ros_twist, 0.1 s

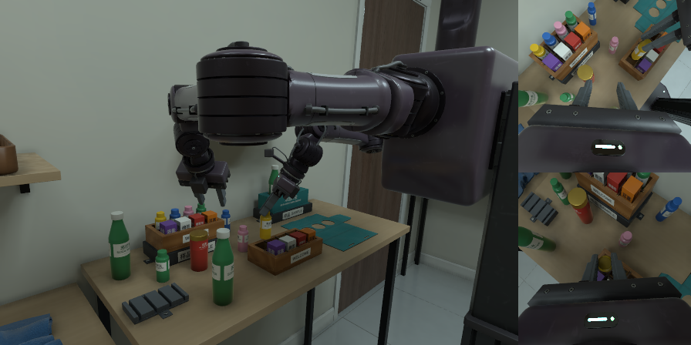R 454 136 163, 40 38 -84, 68 -73 0, 23. L 459 315 225, 34 -47 -82, -81 -59 0, 46. Base. Camera -181 748 458, 72 -66 -20, -67 -74 3

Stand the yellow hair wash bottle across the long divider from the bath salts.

right_twist: {linear: {x: 0.001, y: 0.005, z: -0.128}, angular: {x: 0.00, y: 0.00, z: 0.00}}
right_gripper: {position: 0.020}
left_twist: {linear: {x: 0.000, y: 0.000, z: 0.000}, angular: {x: 0.00, y: 0.00, z: 0.00}}
left_gripper: {position: 0.046}
cmd_vel: {linear: {x: 0.000, y: 0.000}, angular: {z: 0.00}}
